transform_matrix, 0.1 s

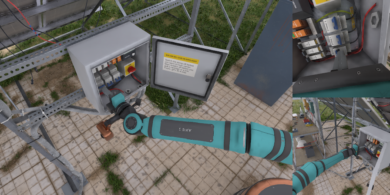R 450 1013 988, 71 71 0, -2 2 -100, 0. Camera -48 790 1593, 61 5 -79, 7 -100 -1
matrix: 0.705 -0.018 0.709 0.450 -0.709 0.016 0.705 1.013 -0.024 -1.000 -0.001 0.988; gripper: 0.000

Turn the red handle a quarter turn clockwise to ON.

matrix: 0.705 -0.019 0.709 0.464 -0.709 0.016 0.705 0.973 -0.025 -1.000 -0.002 0.989
